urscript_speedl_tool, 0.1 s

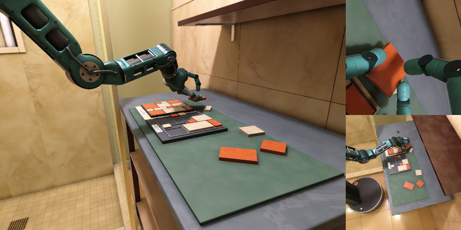R 93 190 875, 74 56 39, 65 -42 -64, 35, tips 0 -33 152, 9 5 144, -30 17 152. Base. Camera 271, -1 31 95, 100 5 0

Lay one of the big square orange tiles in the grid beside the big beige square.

speedl(in_tool([-0.153, 0.121, -0.115, -0.12, -0.07, 0.10]), a=5)
rq_move(220)
set_thumb([0.000, 0.000, 0.000])
set_index([0.000, 0.000, 0.000])
set_middle([0.000, 0.000, 0.000])
set_base([0.000, 0.000, 0.00])
